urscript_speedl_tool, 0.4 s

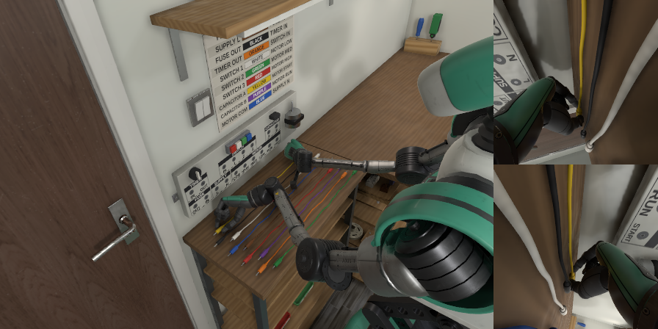R 146 821 1062, 51 55 67, -77 -6 64, 6, tips 12 32 124, 15 62 126, 6 44 75, -10 40 66, -21 39 60. L -161 821 705, -57 56 -60, 75 6 -66, 7, tips 13 -31 124, 15 -63 125, 6 -44 74, -10 -40 66, -22 -39 60. Base. Camera 831, -6 63 78, 100 9 0

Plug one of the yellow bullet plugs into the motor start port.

speedl(in_tool([0.000, 0.000, 0.000, 0.00, 0.00, 0.00]), a=5) # right
rq_move(255) # right
set_thumb([-0.008, 0.025, -0.003]) # right
set_index([0.002, -0.024, 0.002]) # right
set_middle([0.000, 0.000, 0.000]) # right
set_ring([0.000, 0.000, 0.000]) # right
set_little([0.000, 0.000, 0.000]) # right
speedl(in_tool([0.001, -0.001, -0.001, 0.00, 0.00, 0.00]), a=5) # left
rq_move(255) # left
set_thumb([-0.005, -0.018, 0.001]) # left
set_index([0.004, 0.018, 0.000]) # left
set_middle([0.000, 0.000, 0.000]) # left
set_ring([0.000, 0.000, 0.000]) # left
set_little([0.000, 0.000, 0.000]) # left
set_base([0.000, 0.000, 0.000])
